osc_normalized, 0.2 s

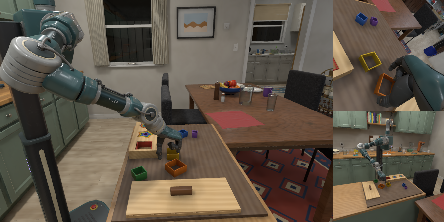R 253 -504 82, 0 0 -100, 98 -21 0, 47, tips 15 4 125, 15 89 126, 6 44 74, -10 40 64, -22 40 59. Base. Camera -205 -971 492, 65 68 -34, 72 -70 -2

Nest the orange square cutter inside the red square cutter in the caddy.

[0.001, -0.136, -0.035, -0.008, 0.002, 0.098, 0.01, 0.000, 0.000, 0.000, 0.000, 0.000, 0.000, 0.000, 0.000, 0.000, 0.000, 0.000, 0.008, 0.000, 0.000, 0.000, 0.000, 0.000, 0.000]
